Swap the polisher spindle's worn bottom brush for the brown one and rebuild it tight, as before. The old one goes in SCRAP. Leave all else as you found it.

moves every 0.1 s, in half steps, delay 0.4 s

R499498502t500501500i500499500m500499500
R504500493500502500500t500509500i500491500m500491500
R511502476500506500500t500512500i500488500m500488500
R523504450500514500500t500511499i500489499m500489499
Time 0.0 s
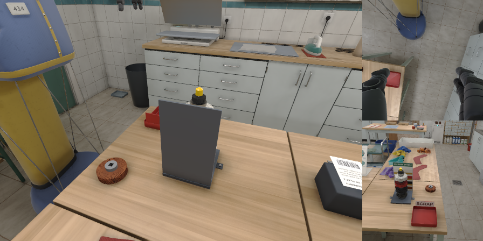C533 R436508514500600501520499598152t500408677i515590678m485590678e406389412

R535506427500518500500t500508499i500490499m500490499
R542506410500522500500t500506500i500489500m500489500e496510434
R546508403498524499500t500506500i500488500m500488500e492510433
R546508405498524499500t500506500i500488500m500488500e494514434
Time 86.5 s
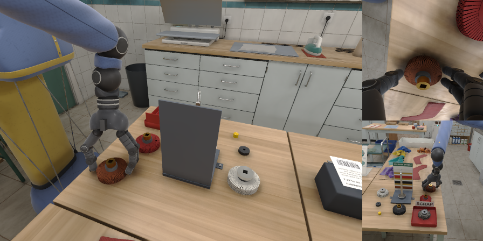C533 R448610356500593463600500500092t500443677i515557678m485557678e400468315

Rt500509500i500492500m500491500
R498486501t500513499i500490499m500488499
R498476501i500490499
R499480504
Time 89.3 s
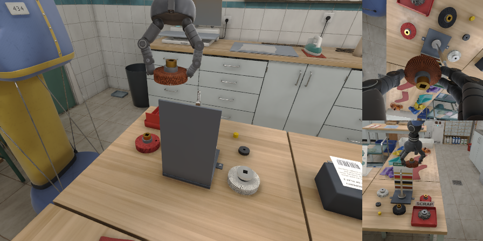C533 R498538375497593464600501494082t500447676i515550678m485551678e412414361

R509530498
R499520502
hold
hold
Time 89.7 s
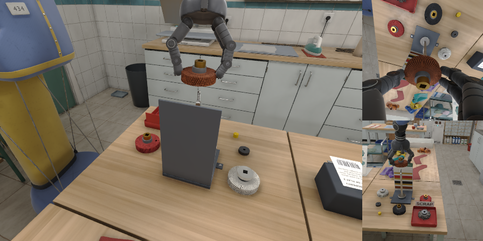C533 R512540371497593464600501494082t500447676i515550678m485551678e419420367

R497496503
hold
R497502503
R497506503500502500500
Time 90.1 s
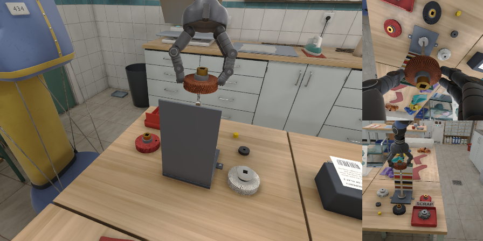C533 R513543371498593464600500494082t500447676i515550678m485551678e420422367

R497508503
R497508503
R497508503
R498506501
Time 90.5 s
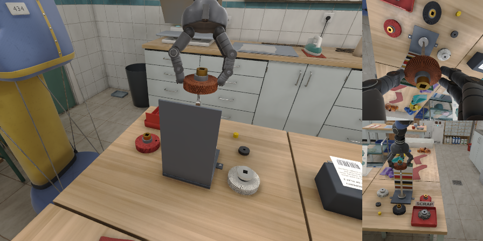C533 R513545371497593464600500493082t500447676i515550678m485551678e420422366

R499506502
R499508504
R497508503
R497508503
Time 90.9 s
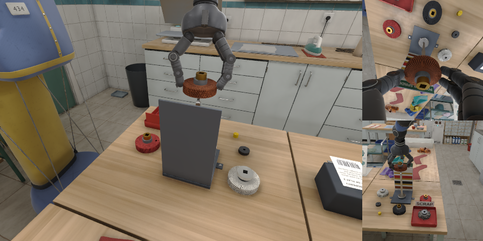C533 R512547371497593464600500493082t500447676i515550678m485551678e421424366

R498508501
R497508503
R499506504
R499506504
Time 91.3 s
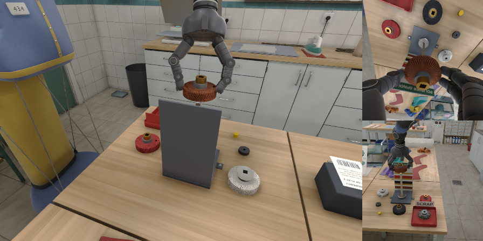C533 R512550371497593464600500493082t500447676i515550678m485551678e422425366

R498506501
R498508501e510510507
R498508501
R499506504
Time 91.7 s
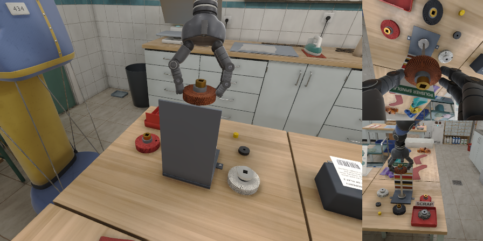C533 R513552371497593464600500493082t500447676i515550678m485551678e422427365

R499506504
R499506504
R498504501
R498500501
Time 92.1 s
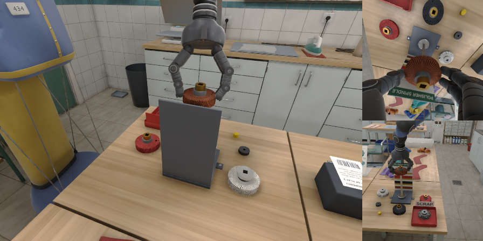C533 R512554371497593464600500493082t500447676i515550678m485551678e423427366

hold
hold
R499512504
R499530504
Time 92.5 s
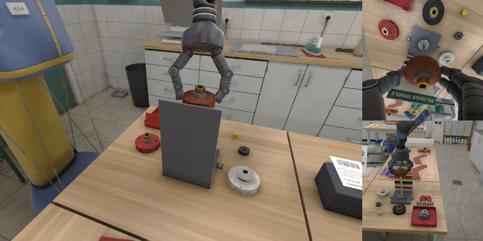C533 R512556371497593464600500493082t500447676i515550678m485551678e423428365

R499544502
R498550501
R498564501e524544503
R497576503e527564493
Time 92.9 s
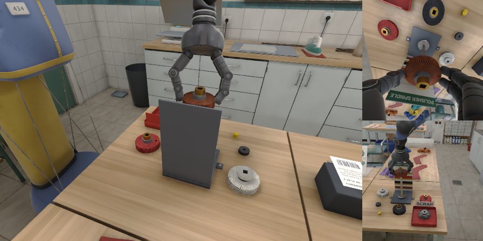C533 R512560371497593464600500493082t500447676i515550678m485551678e425431365

R497580503e525584478
R498584501e525580484
R498584501e525568499
R497580503e524562505
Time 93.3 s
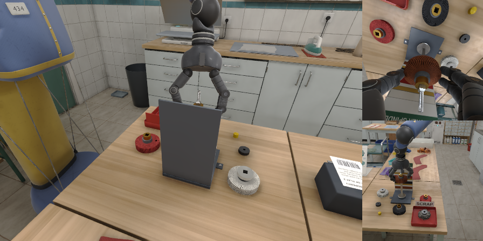C533 R512574371497593464600500493082t500446676i515550678m485551678e429440364

R497570503e522560504
R497554503e515562492
R497534503e508550488
R498520501t500511499i500492499m500491499e505542489
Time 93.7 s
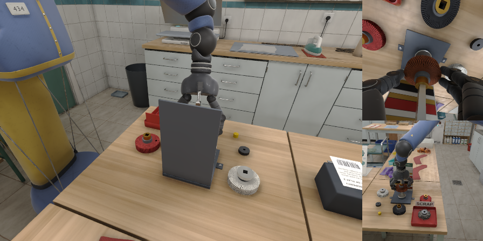C533 R512593371497593464600500492082t500446676i515550678m485551678e433454362

Rt500504500i500497500m500497500
Rt500499500i500501500m500501500
Rt500498500i500502500m500502500
Rt500497500i500503500m500503500
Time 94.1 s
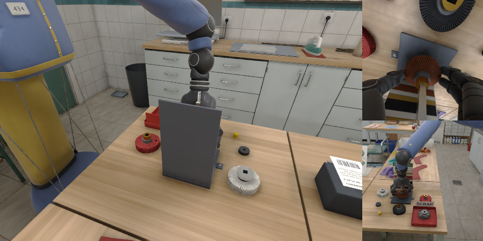C533 R513602371497593464600500493082t500446676i515550678m485551678e434463360

Rt500496500i500504500m500504500
Rt500493500i500508500m500507500
Rt500495500
hold
